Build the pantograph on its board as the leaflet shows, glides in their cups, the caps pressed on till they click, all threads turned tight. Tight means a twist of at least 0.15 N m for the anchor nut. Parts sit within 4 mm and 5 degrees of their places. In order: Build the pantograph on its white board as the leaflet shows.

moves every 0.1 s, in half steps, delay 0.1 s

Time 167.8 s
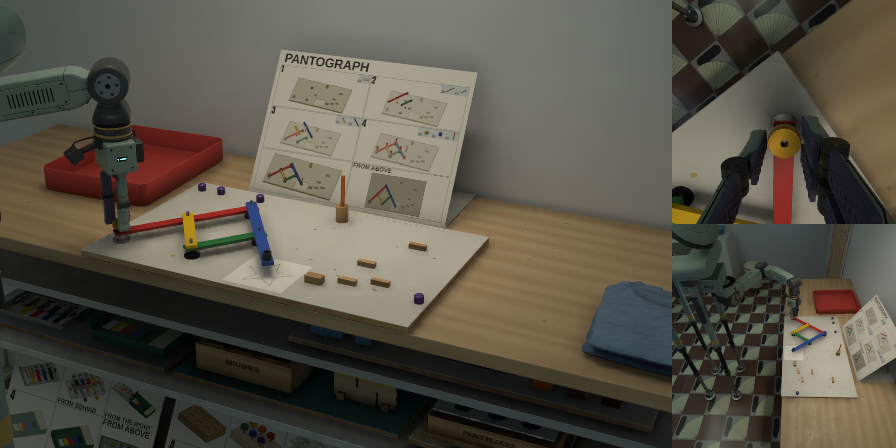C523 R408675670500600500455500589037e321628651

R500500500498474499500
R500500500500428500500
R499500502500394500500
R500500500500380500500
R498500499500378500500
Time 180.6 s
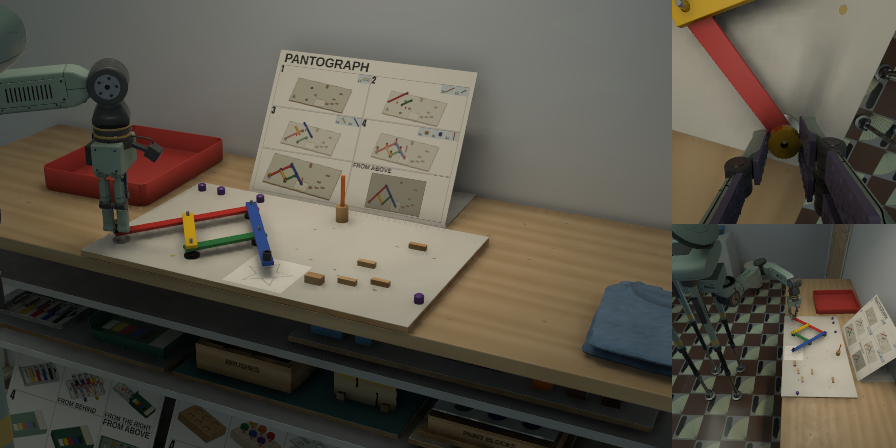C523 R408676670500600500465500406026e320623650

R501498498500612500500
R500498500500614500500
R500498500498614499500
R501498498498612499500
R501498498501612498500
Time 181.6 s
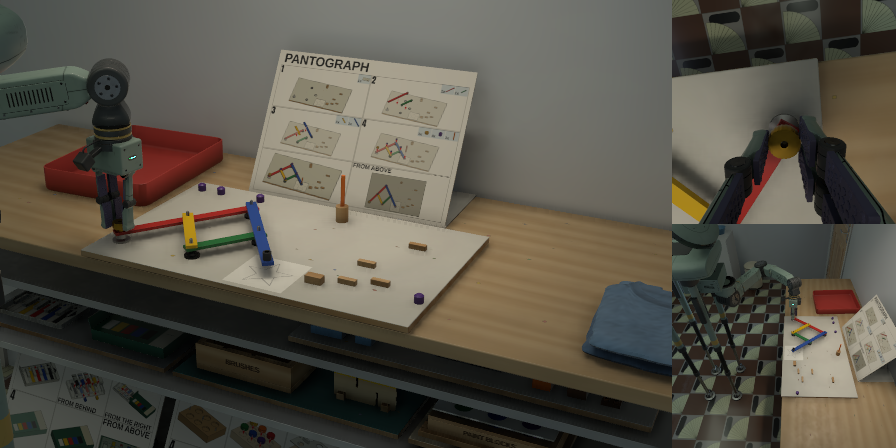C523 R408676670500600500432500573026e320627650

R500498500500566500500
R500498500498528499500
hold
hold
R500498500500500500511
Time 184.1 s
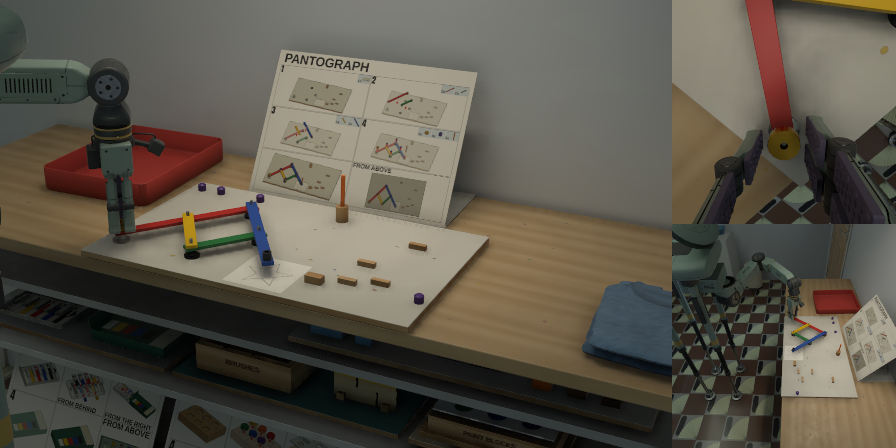C523 R408676670500600500547500412037e320611647

R500498500500378500500
R500500500500378500500
R500500500500380500500
R500500500500378500500e501496498
R500500500500382500500e499506502
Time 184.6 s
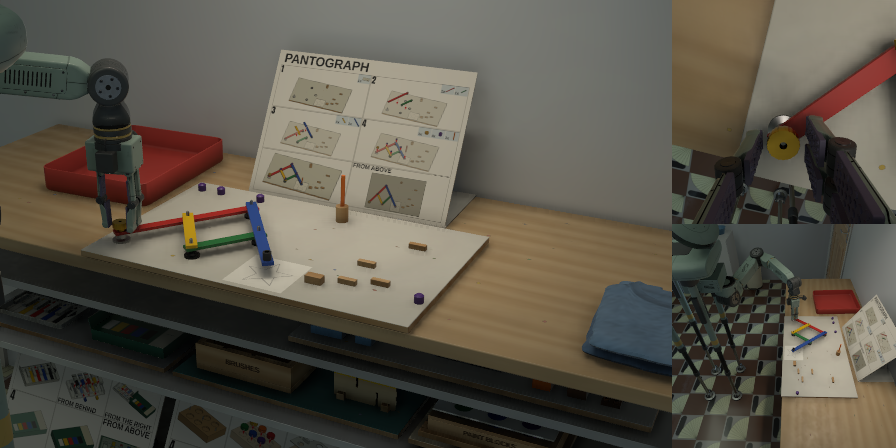C523 R408676670500600500600500501037e321604645

R500500500498378499500e500500500
R500500500500380500500e499504502
R500500500500376500500
R500502500500380500500
R500500500500390500481
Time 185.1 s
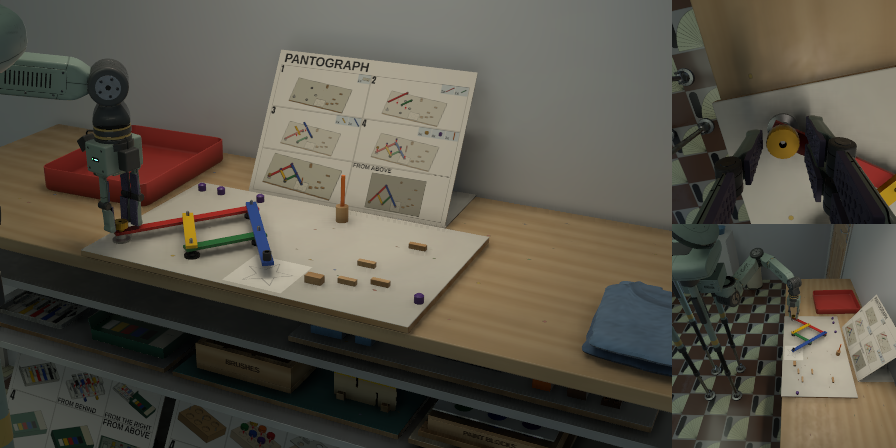C523 R408676670500600500545500589037e322602645

R501500498498426499500
hold
hold
hold
hold
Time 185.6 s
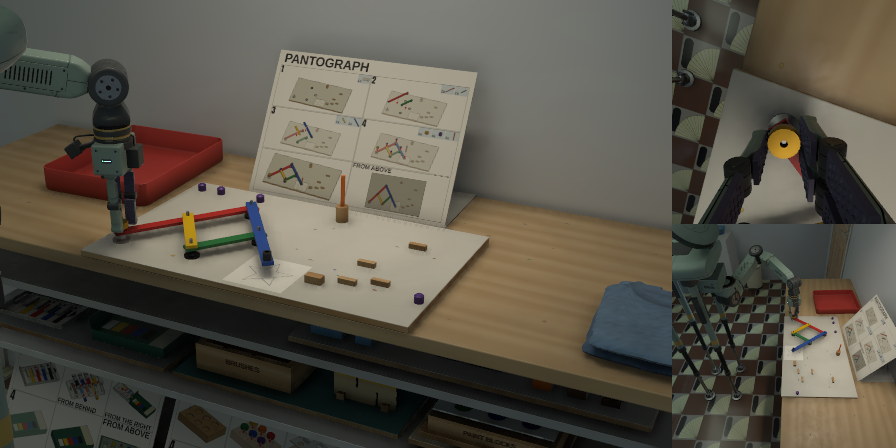C523 R408676669500600500514500599027e322599644

hold
hold
hold
hold
R499498502500544500500e495522507
R499498502500590500500
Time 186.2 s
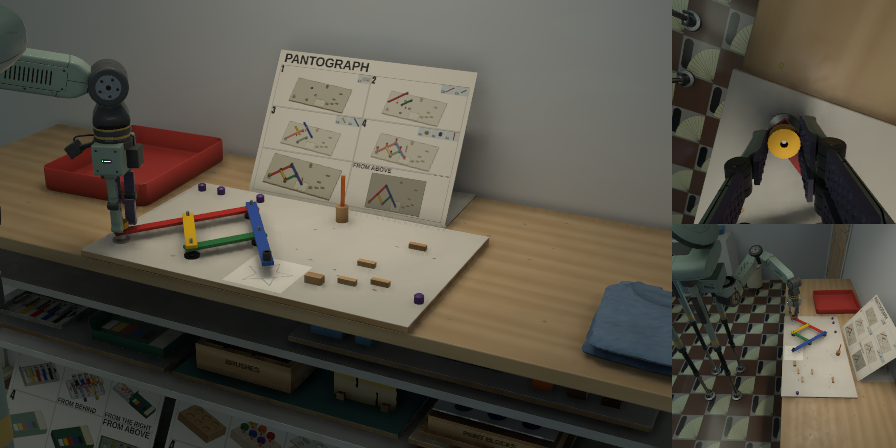C523 R408676669500600500517500599026e322601644

R499498502500612500500
R499498502500612500500
R500498503501612498500
R500498503501612498500
R500498503501612498500
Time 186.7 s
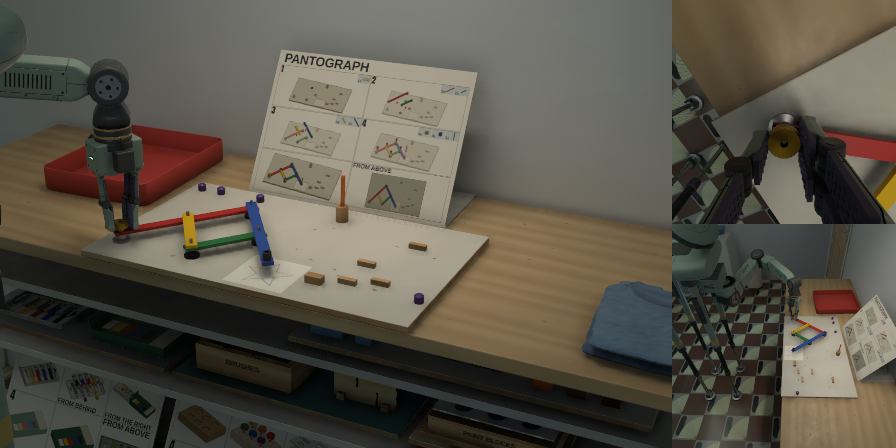C523 R408676669500600499592500539026e320609647

R500498503503612500500
R500498503501612498500e495534507
R500498503501614498500
R502498501501610498500
R502498501501612498500
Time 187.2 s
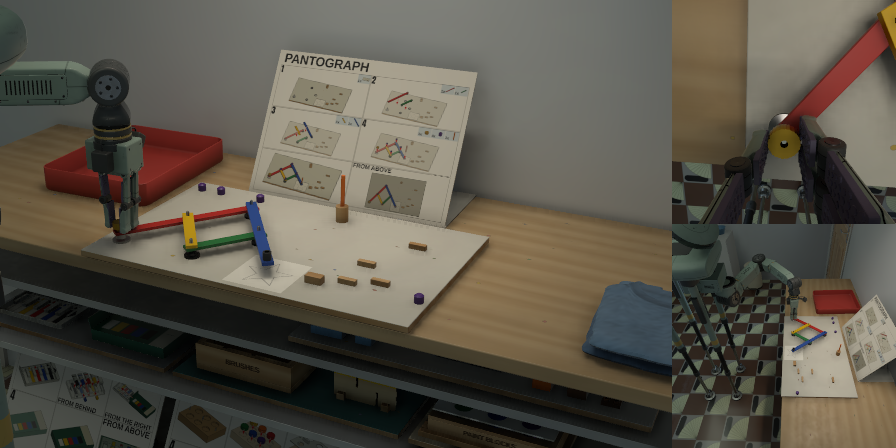C523 R407676669499600499582500443026e320616648

R502498501501612498500
R502498501500616497500
R502498501500612497500
R503498500500612497500
R503498500498614499500
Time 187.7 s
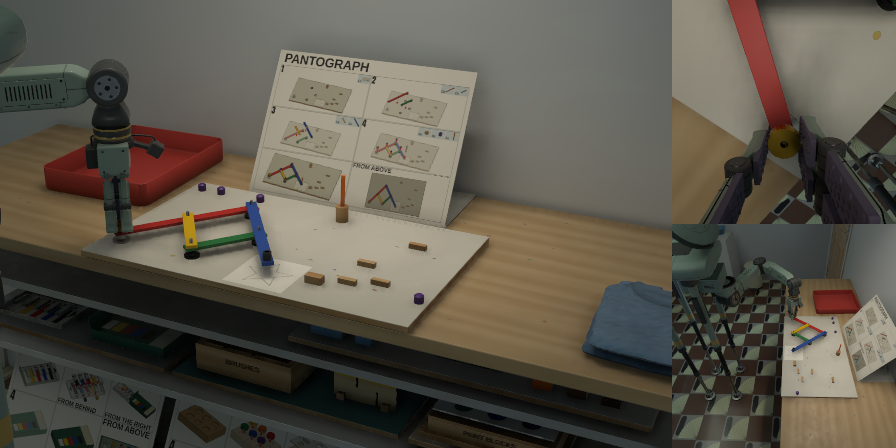C523 R407676670500600500496500400026e320622649

R503498500500616500500
R503498500500612500500
R503498500498612499500e504526505
R503498500498612499500
R501498498500612500500
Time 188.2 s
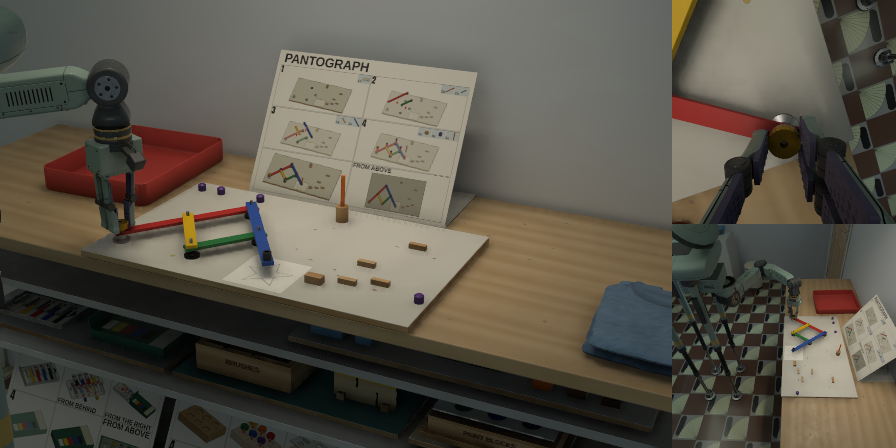C523 R408676670500600500413500451026e320627650

R501498498501612498500
R501498498500612500500e500496500
R501498498500610500500e495478497
R501498498500612500500
R500498500500616500500
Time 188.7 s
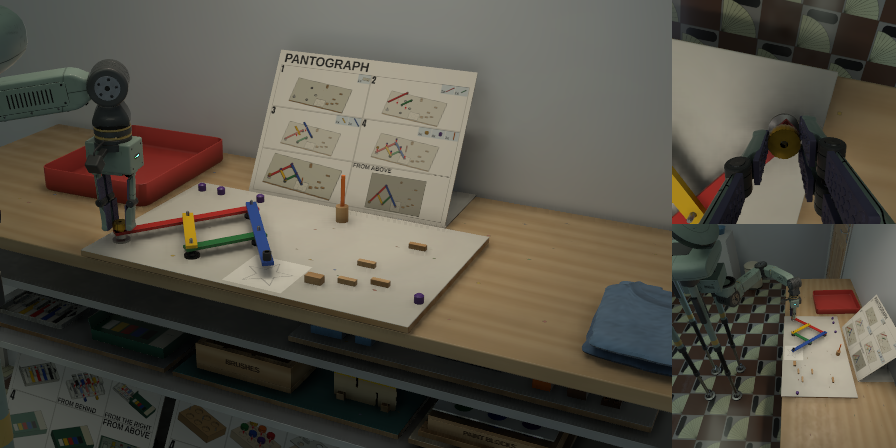C523 R408676670500600500412500547026e320627650

R500500500500466500500
hold
hold
hold
hold
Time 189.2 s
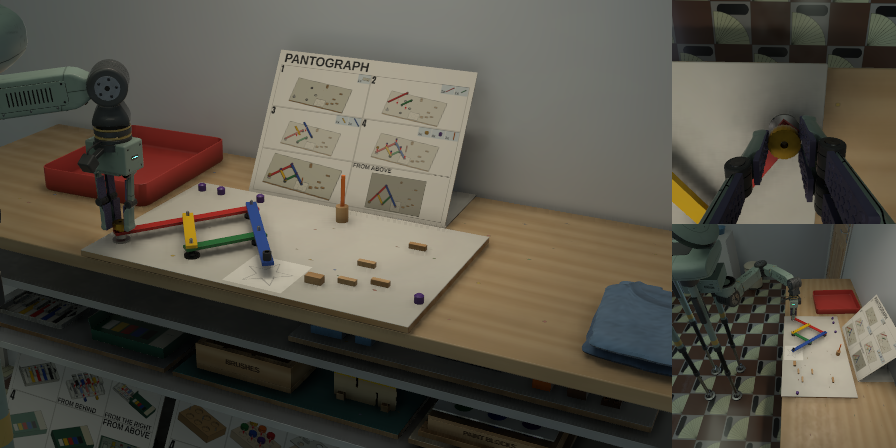C523 R408676670500600500410500544026e320626650

R500500500500512500500
R500500500500524500500
R500500500500532500500
R502500501500532500500
R502500501500522500500
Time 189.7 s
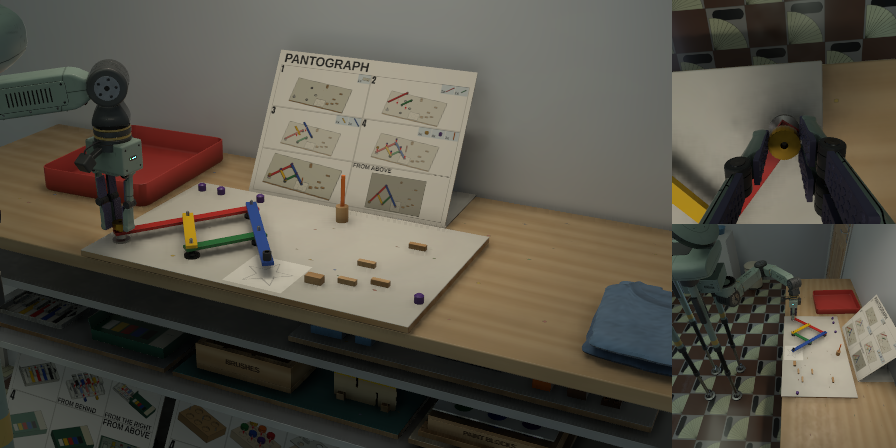C523 R408676669500600500418500557026e320627650

hold
hold
R502500501501504498514
hold
R500500503
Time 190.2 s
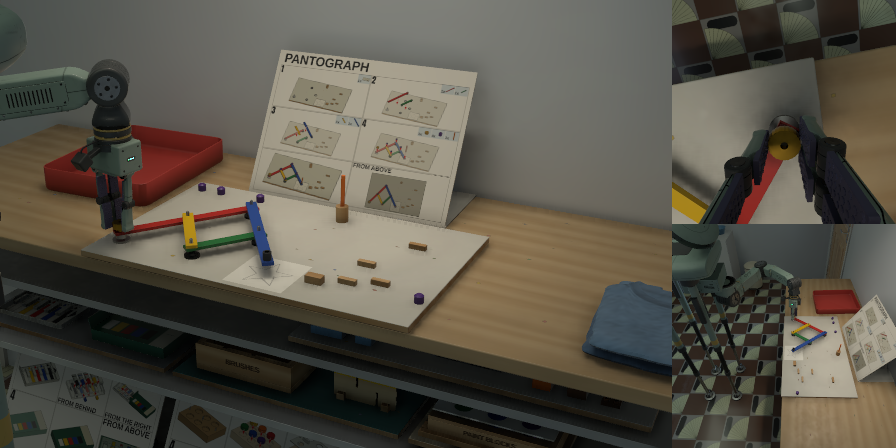C523 R408676669500600500422500563029e320627650

hold
hold
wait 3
R500502500
hold
hold
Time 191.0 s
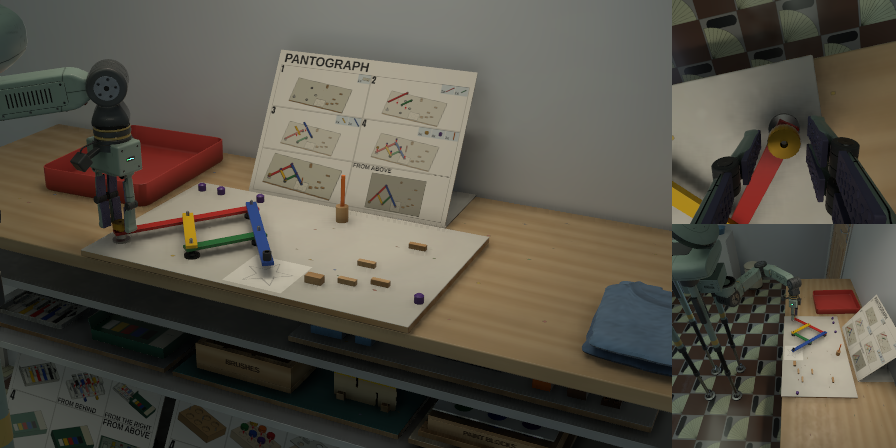C523 R408677670501600500422500563040e320627650

hold
R500486500500500500491
R500472500502498501500
R500460503506494499500
R504456508511486495500
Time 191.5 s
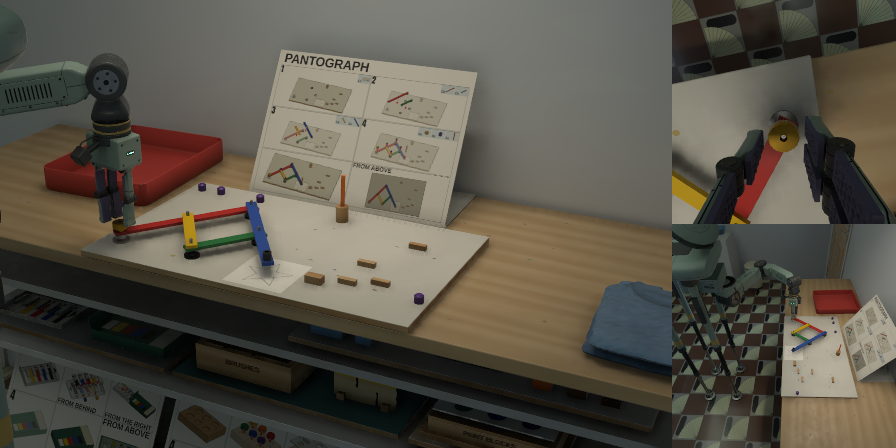C523 R408672670501600502421499562031e320624650

R511462523521466488500
R517476534528446481500e485494490
R522490545527428475500
R524496552522416469500
R525500557510410468500
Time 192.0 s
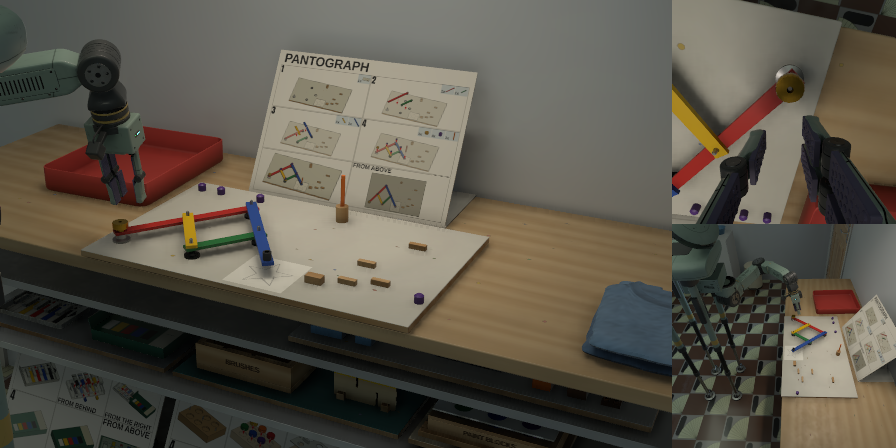C523 R412666679510596526401506515031e318622648

R525500557500406468500
R528500557493406468500e531516522
R527500556490410469500e531522522
R527500556490410469500
R527500556490408469500
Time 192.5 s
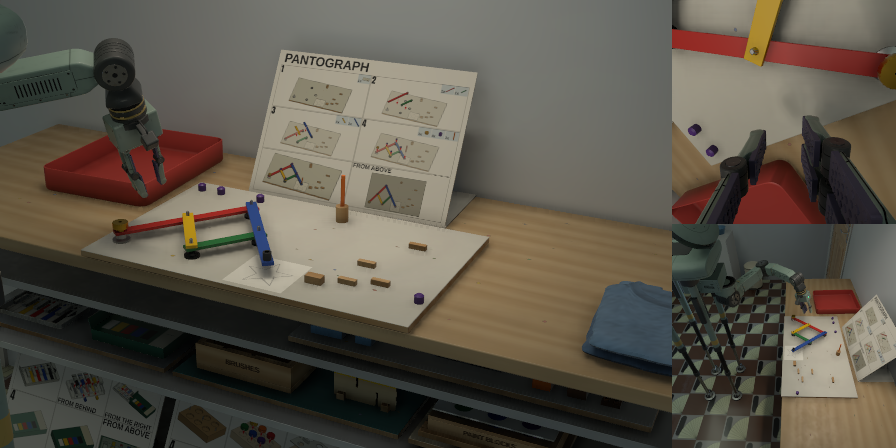C523 R419666694513594531428530437031e326625653

R526500553489410470500
R525500555488410469500
R525500557489408467500
R527500556490410469500
R526500553490412469500e542518517
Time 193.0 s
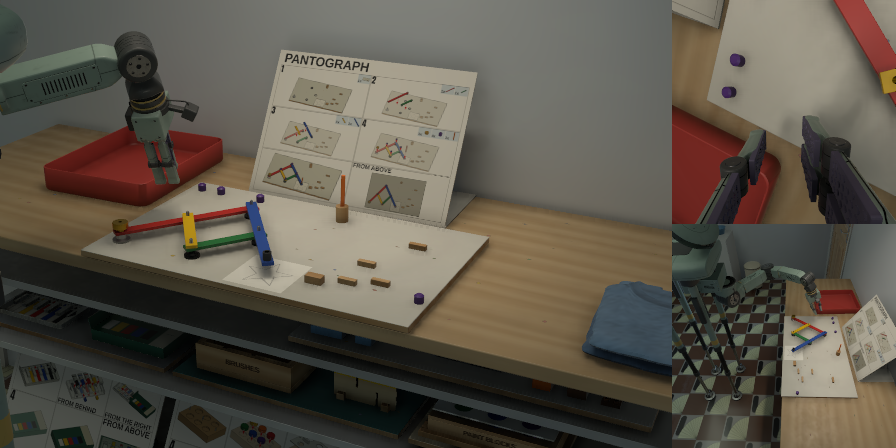C523 R426666709513594531506531405031e335628658

R527500556489410470500e546522518
R527500556487408471500e550518519
R525500555483410473500
R522504548481416479500
R520504544482428484500
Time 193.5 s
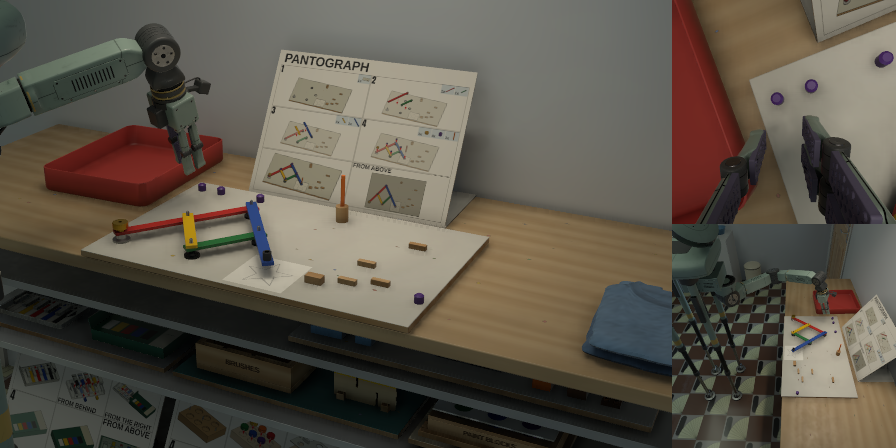C523 R432666723512595528578508438031e349631663

R515500530488448489500
R507502517493470493500
R504500508497486498500
hold
R500500500
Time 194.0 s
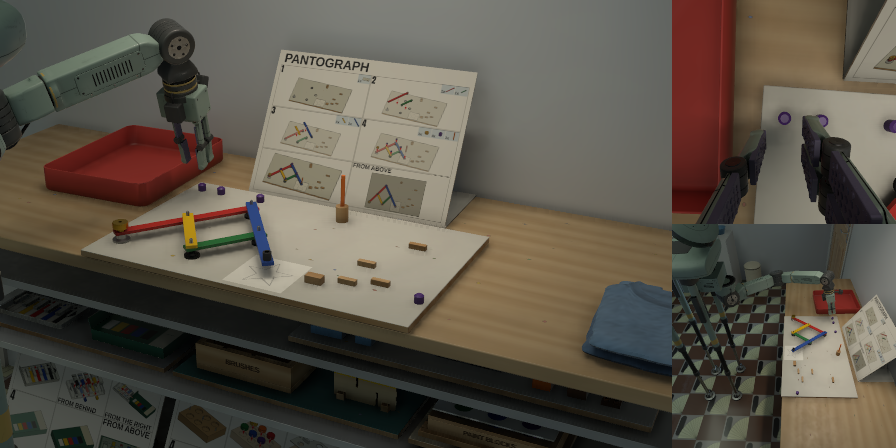C523 R435666727510597523592500461031e357630664

hold
R499502502
R504516508
R507532515
R507550517
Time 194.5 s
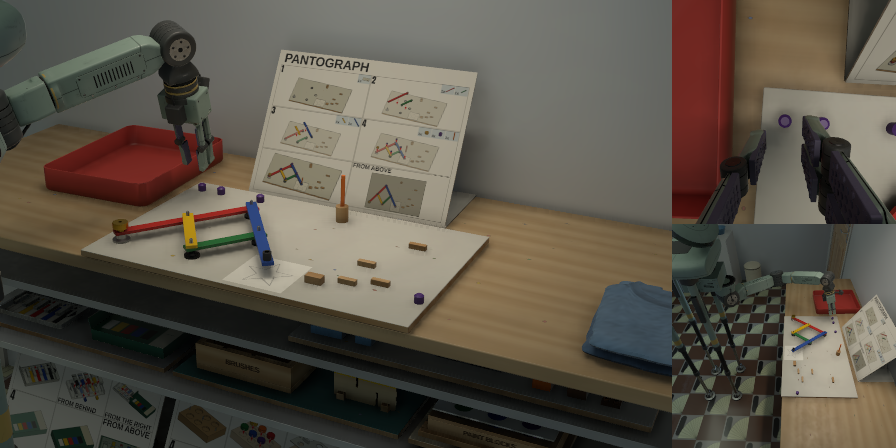C523 R435670729510597524592500461031e357632664

R507558515
R504552508501498498500
R500538503e500530500
R498520499e496518499
R500506500e502508501
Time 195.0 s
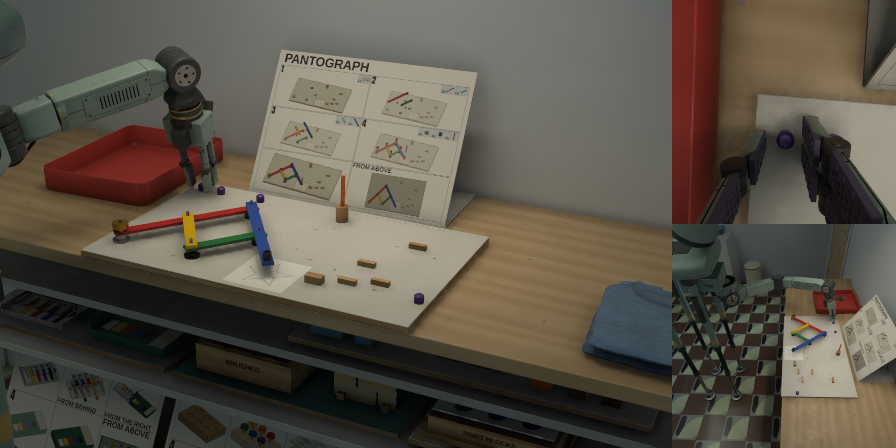C523 R436681731510597524592500461031e358638664

Re502500501
R500500500500500500476
hold
hold
hold
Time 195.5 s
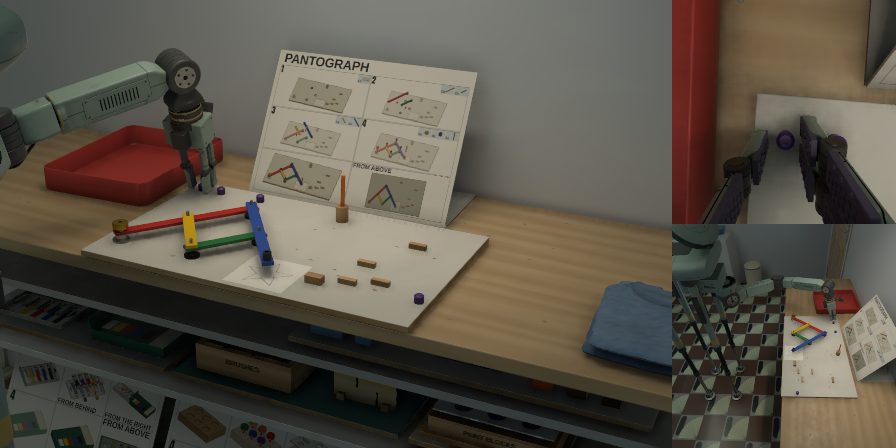C523 R436681731510597524592500461020e358638664

hold
hold
hold
hold
hold
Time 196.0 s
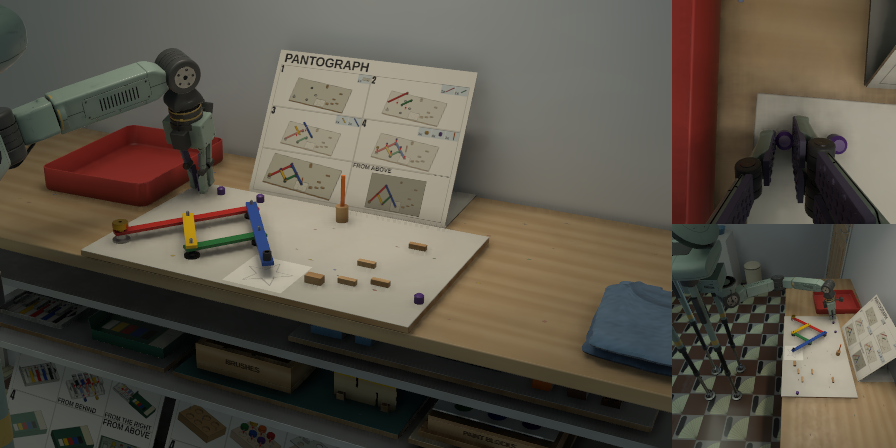C523 R436681731510597524592500461014e358638664

hold
R500486500
R501470498
R502450487500498500500
R499442470501494498500
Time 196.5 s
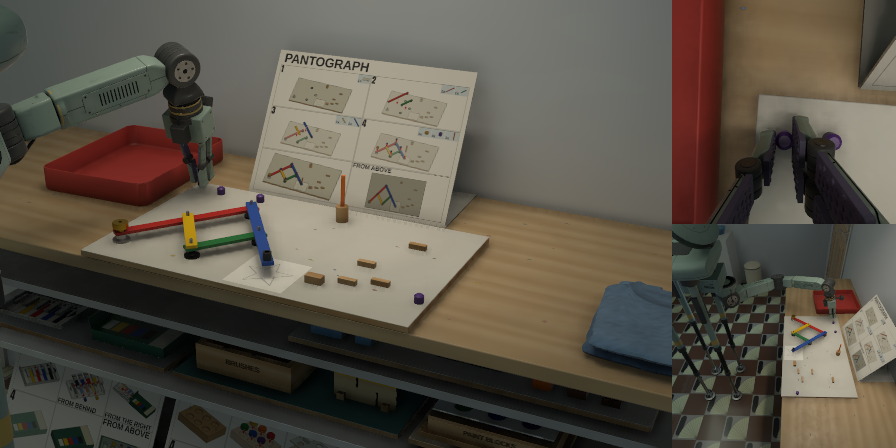C523 R436675730510597524592500462014e358636664

R499440440503488495500
R500448411503482495500
R499470384501476496500
R500488370496474495500
R499500364494472498500
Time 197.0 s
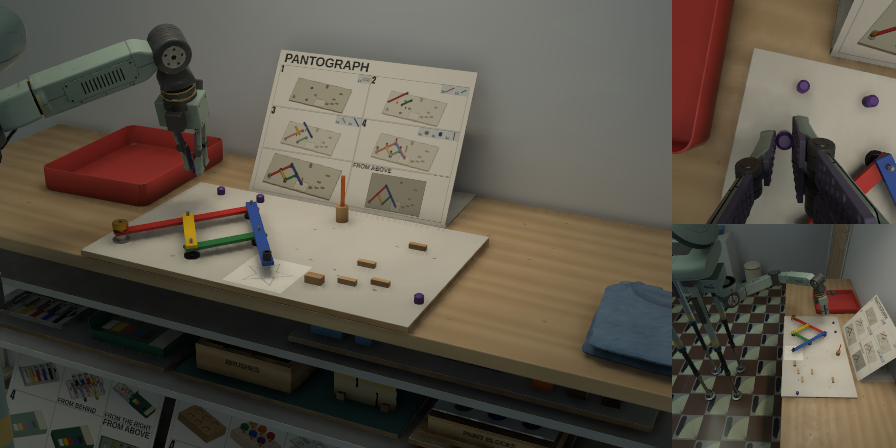C523 R436665706510595529597496478014e348633662

R499504374493474503500e479440492
R499516398494478505500e489436495
R495526428494484508500e503474500
R499534460495490504500e506504502
R500530483e502510501
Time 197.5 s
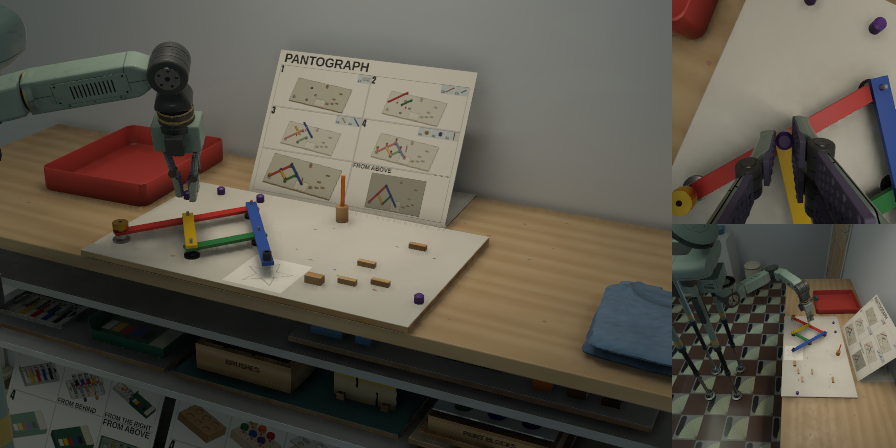C523 R436669683502596527600499495014e346626662

R501516496
R500506500499500502500
hold
R500500500500500500500
hold
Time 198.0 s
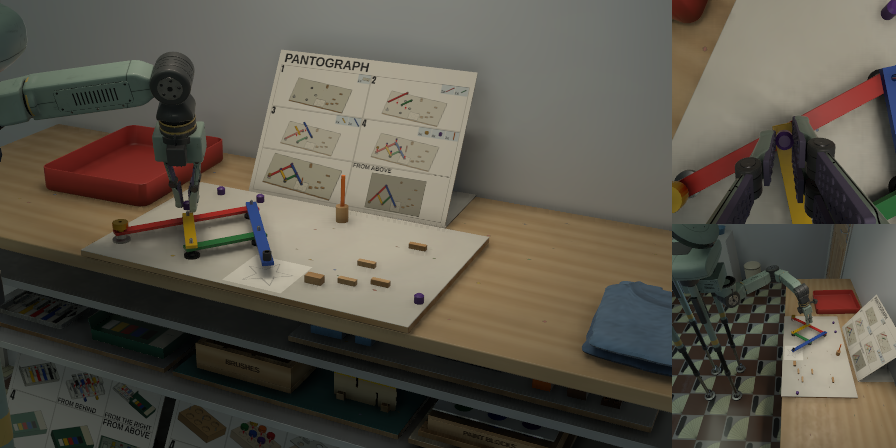C523 R436671682501597526600500495014e346627662

hold
R500504500
R500508500
R500510500
R500512500
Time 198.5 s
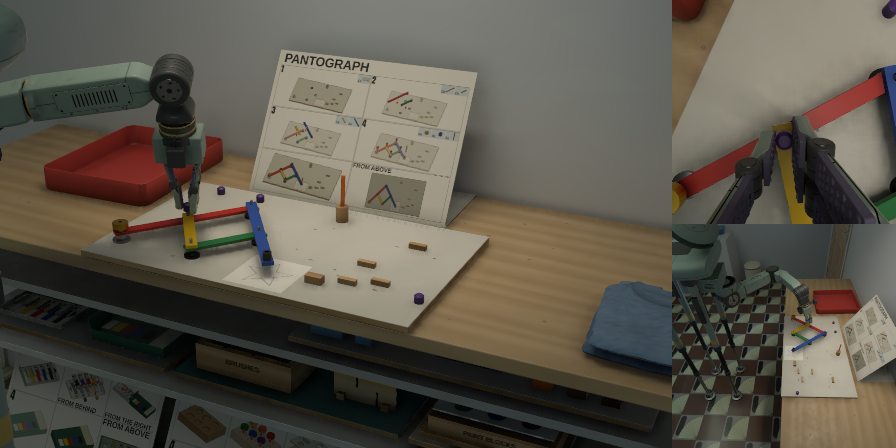C523 R436673682502596526600500495014e346627662

R500512500
R500512500
R500512500
R500514500
R500518500
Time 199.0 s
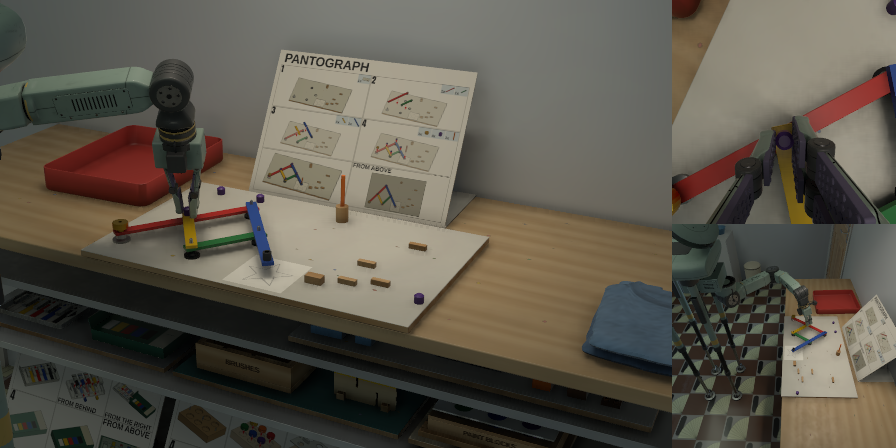C523 R436674682502596527600499496014e345628662

R500518500
R502502501500500500500
hold
hold
hold
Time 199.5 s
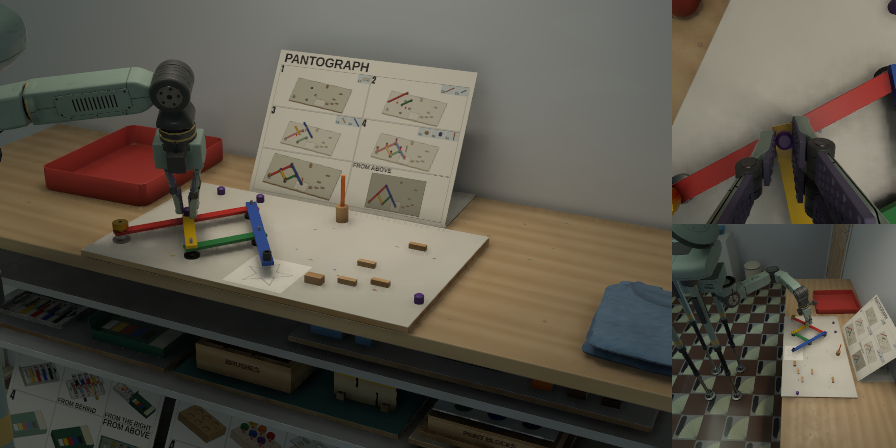C523 R436674682501596527600500496014e345628662

hold
hold
R500500500500500500500
hold
hold
hold
R500500500500500500514
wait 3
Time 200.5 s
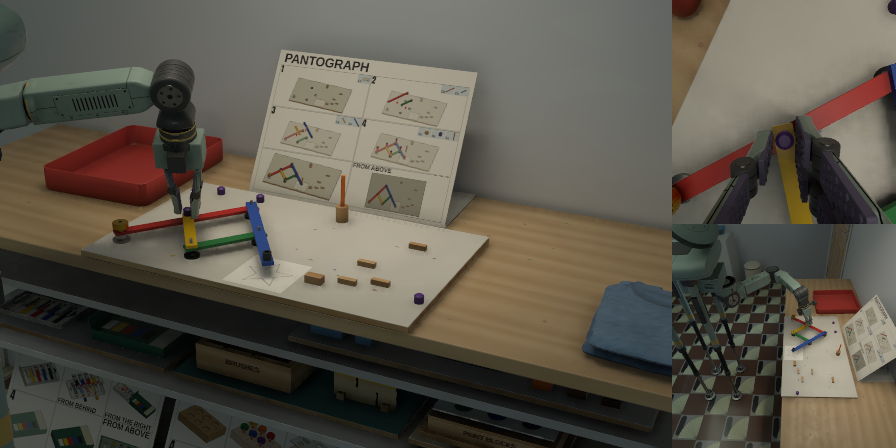C523 R436674682501596527600500496027e345628662

hold
hold
R500488500498500499503
R502476501
R503462510500504500500
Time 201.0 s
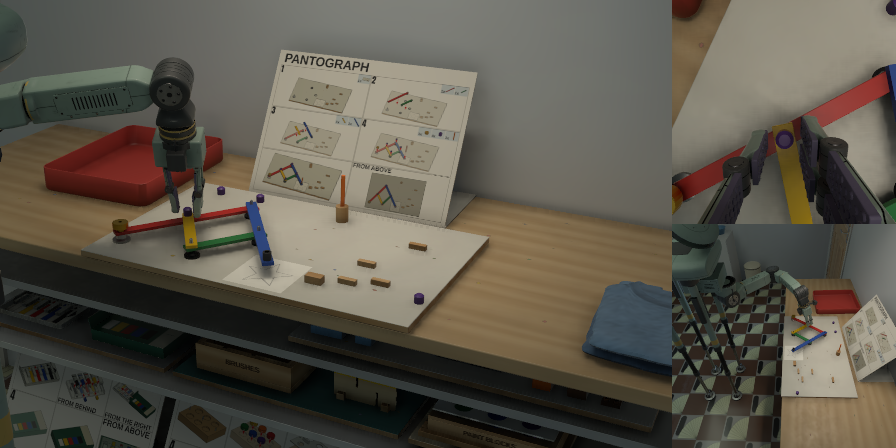C523 R436672682502597526600499496031e345627662

R505458521501508498500
R510464549500514497500
R517480576500522497500
R525494606501532498500
R529500624503538500500
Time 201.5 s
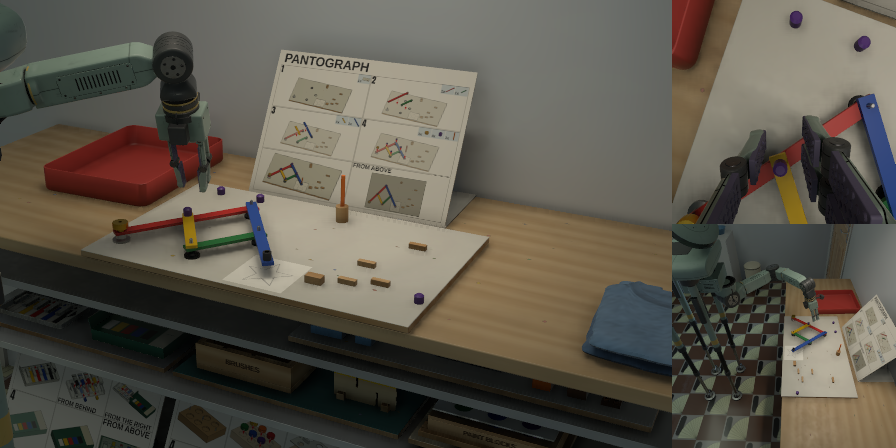C523 R439665697507597525598498479031e349624662

R527504625503538502500
R523506610503532502500
R516508578502524501500
R511508547502514501500
R507506522
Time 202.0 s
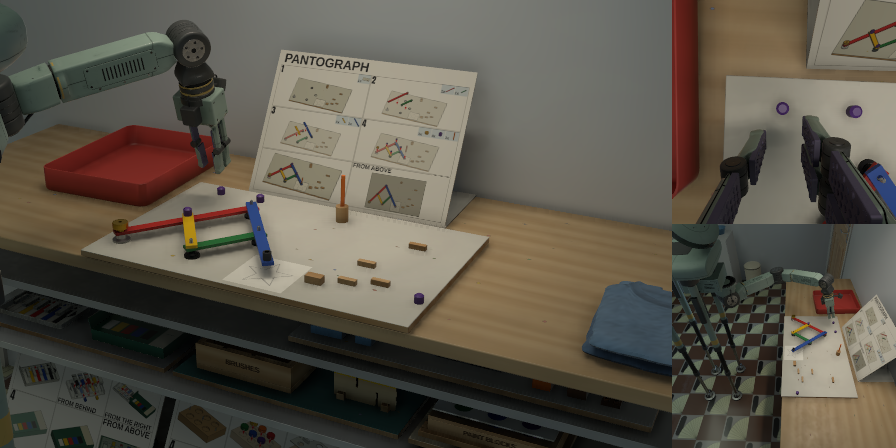C523 R444666721512597522590500456031e360625664

R501502508503502500500
hold
hold
R505518506
R508536516
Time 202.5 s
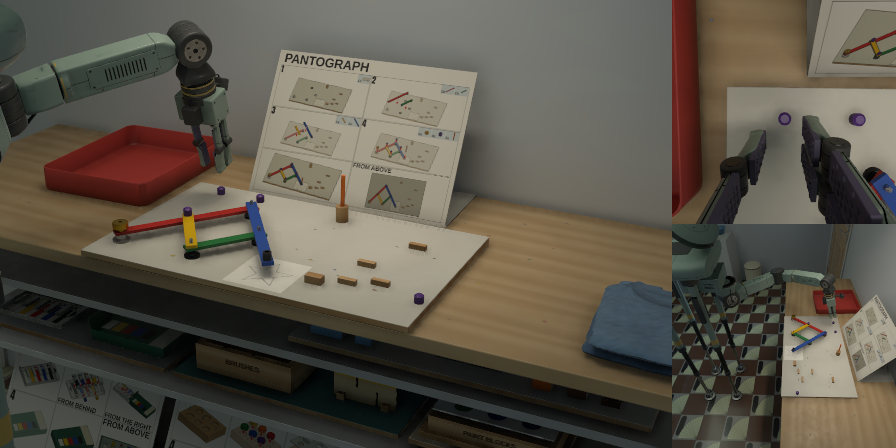C523 R445667723512596523589500455031e360625665

R510552517
R507556515
R504550508500500500500
R500540503
R500520500
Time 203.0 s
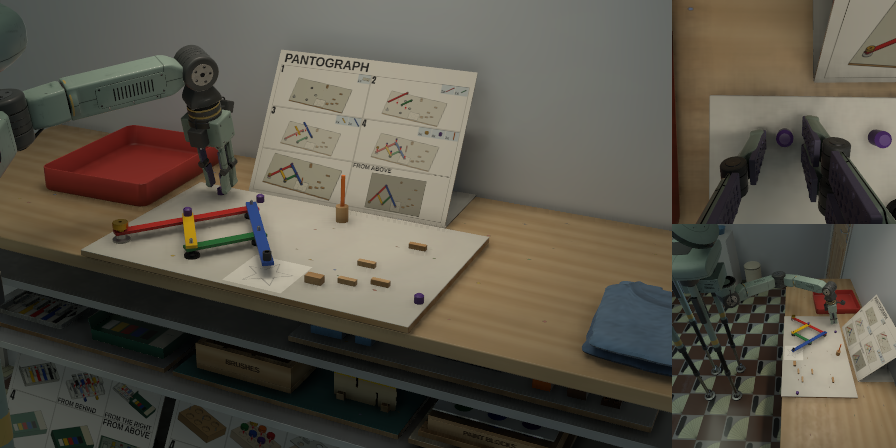C523 R446680726512597523589500455031e363631665

hold
R500500500
R500500500500500500476
hold
hold
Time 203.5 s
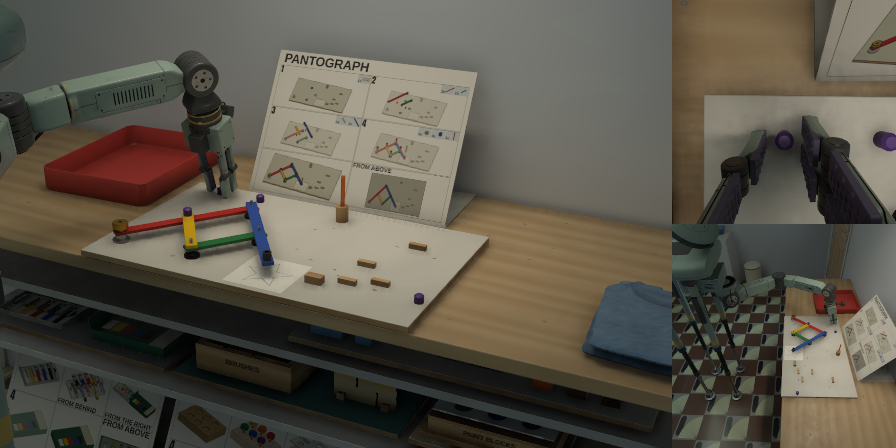C523 R446681726512597523589500455025e362632665

hold
hold
hold
hold
hold
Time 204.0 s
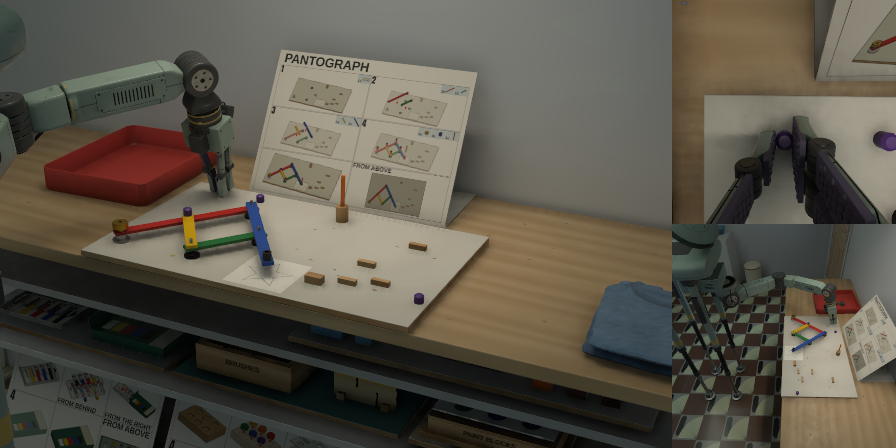C523 R446681726512597523589500455014e362632665

hold
hold
R500486500
R501470498500502500500
R507452487500508500500
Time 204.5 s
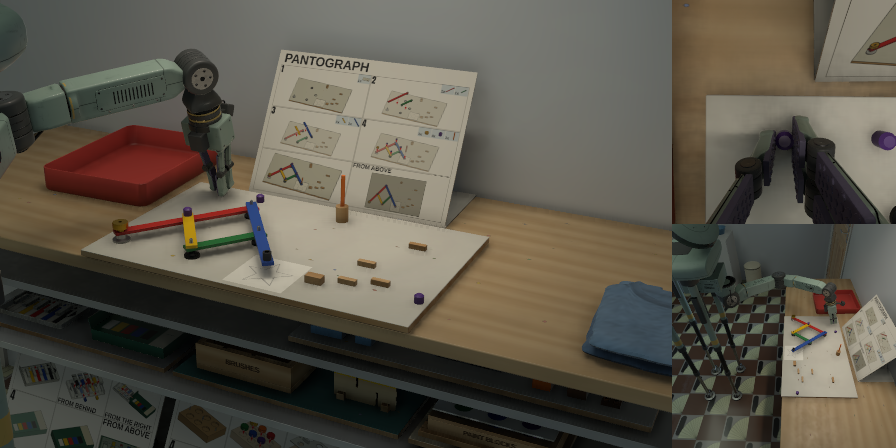C523 R446678726512597523589500454014e362630665

R516444474500518500500e504480501
R530446448499534502500e503484500
R546458422499552502500
R554478404502564501500
R556494400500568500500
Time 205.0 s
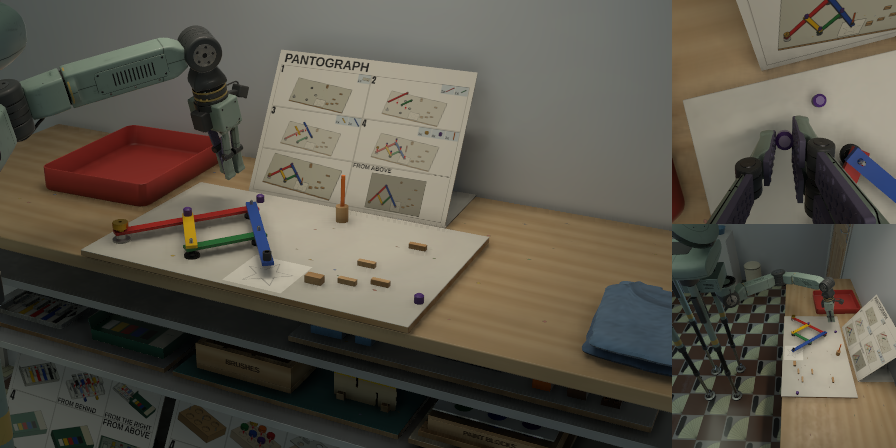C523 R455667710518597518567501426014e362627665

R548510416498556499500
R536520440497542498500
R519524467497522498500
R508522486498510499500
R501514498
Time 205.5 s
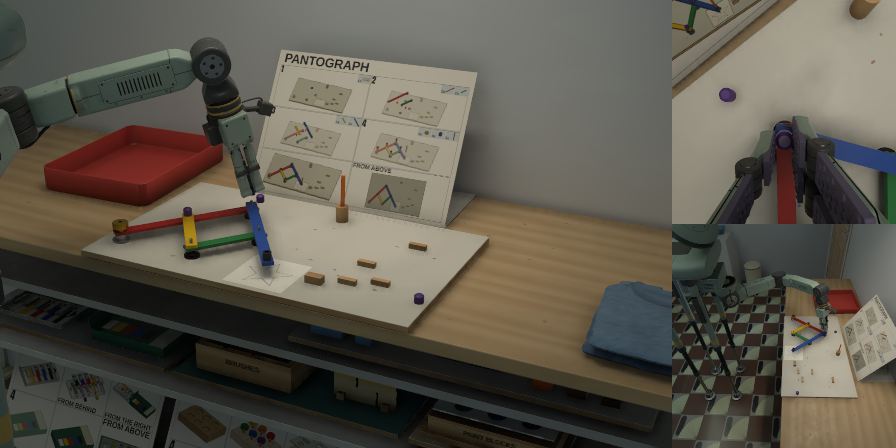C523 R463671696524597510540500409014e363630665

R500506500
hold
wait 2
R499502502
R499506502
R500510500
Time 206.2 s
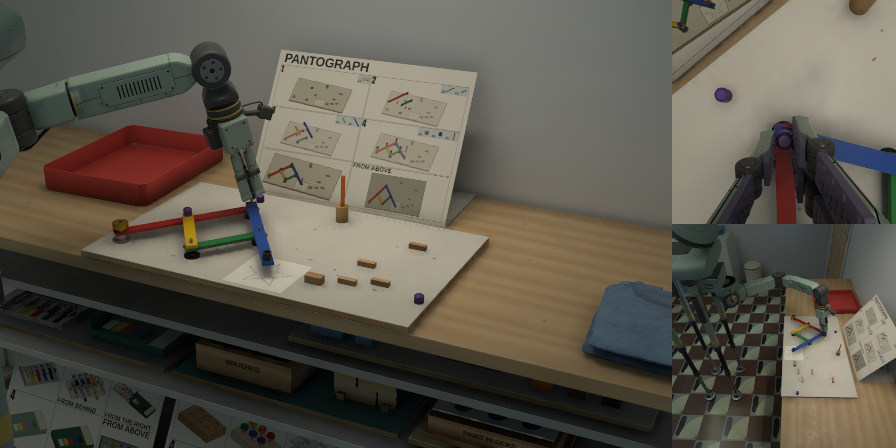C523 R463672697524597510540500408014e363631665

R500512500
R500512500
R500510500
R500510500
R500514500
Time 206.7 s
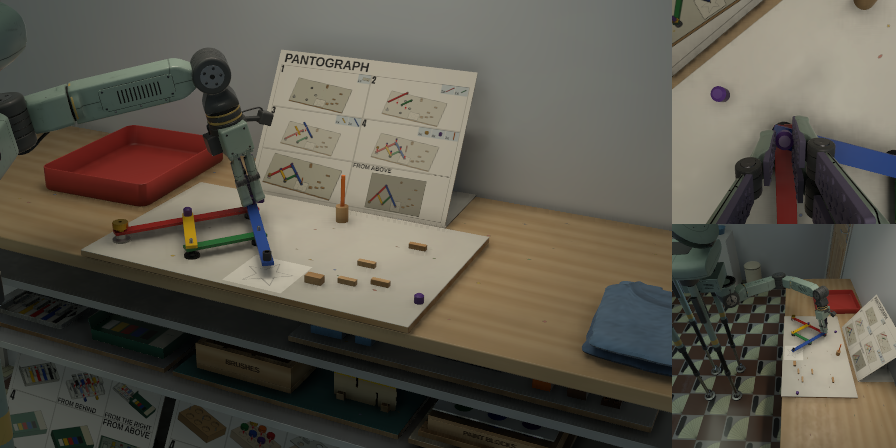C523 R463674696524596511540500408014e363632665

R500518500
R500520500
hold
hold
R500502500499500502500
hold
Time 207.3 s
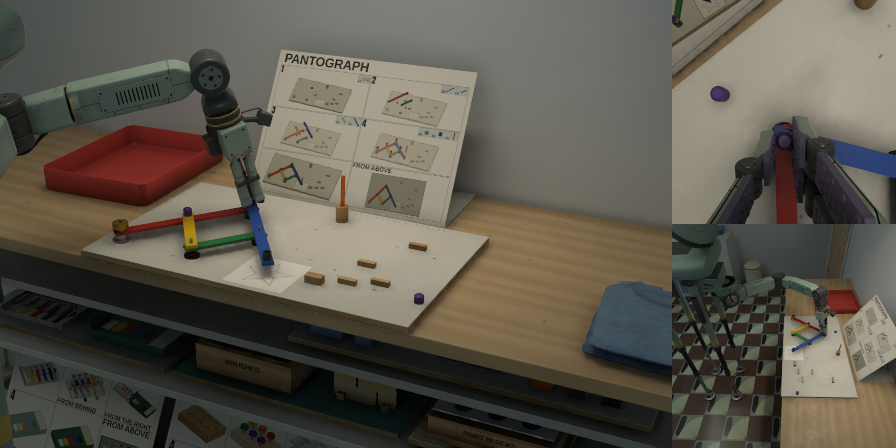C523 R463675696525596511540500408014e363632665

hold
hold
hold
hold
R500502500499500502514
hold
